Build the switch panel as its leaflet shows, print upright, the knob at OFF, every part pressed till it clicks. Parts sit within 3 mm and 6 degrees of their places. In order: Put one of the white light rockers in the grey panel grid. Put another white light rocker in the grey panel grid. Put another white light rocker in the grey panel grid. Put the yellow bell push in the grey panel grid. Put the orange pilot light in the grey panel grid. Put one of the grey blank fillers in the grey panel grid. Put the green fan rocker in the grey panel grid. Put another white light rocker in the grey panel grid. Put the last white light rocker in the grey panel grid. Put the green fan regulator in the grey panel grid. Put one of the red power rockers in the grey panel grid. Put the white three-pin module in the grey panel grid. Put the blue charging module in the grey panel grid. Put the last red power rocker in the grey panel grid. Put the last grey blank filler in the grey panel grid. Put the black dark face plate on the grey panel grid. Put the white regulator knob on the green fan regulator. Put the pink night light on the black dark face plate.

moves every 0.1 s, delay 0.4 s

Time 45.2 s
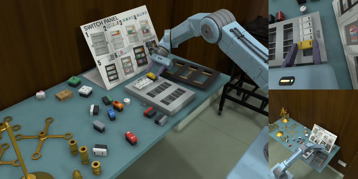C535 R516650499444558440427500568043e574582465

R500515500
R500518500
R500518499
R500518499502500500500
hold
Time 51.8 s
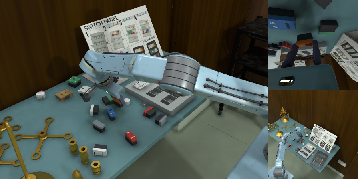C535 R482651458528591529428500569043e532589396

R542492551
R541496550
R536502543
R528508533
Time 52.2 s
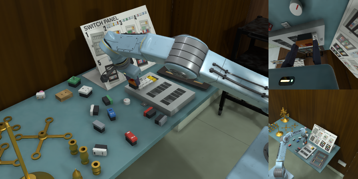C535 R498642478528592529428500569043e536579403

R516512519501499500500
R506513506
R500509500
hold
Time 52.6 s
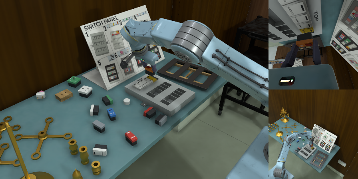C535 R516640499528592529427500569043e542575416

hold
hold
hold
hold
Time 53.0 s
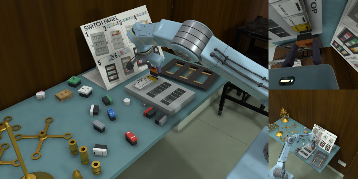C535 R520645504528591530427500568043e542576419

hold
R500501499
R500502499
R499507499499500501500
R500513500
R500515500500500500500
R500513499
R500507499
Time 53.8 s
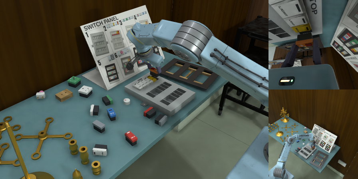C535 R520645504528591530427500568043e542576419

R500503500
hold
hold
R500508500
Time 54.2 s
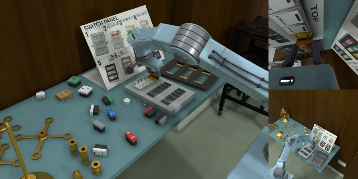C535 R520651504527592530427500568043e541579420

R500514500
R500517500
R500516500
R500516500
hold
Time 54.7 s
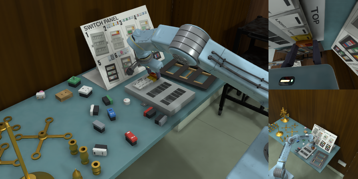C535 R520653504527591530427500568043e541579420

hold
R500506500
R500501500
R500499500
R500499500500500501510
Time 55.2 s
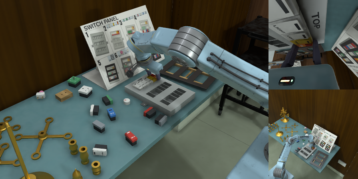C535 R520654504528591530427500568043e540581420

R500499500500500501509
hold
hold
hold
hold
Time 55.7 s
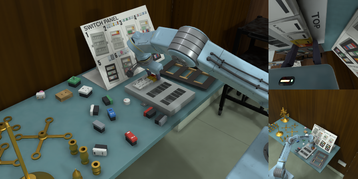C535 R520654504528591530427500568043e540580420

hold
hold
hold
hold
R500491500
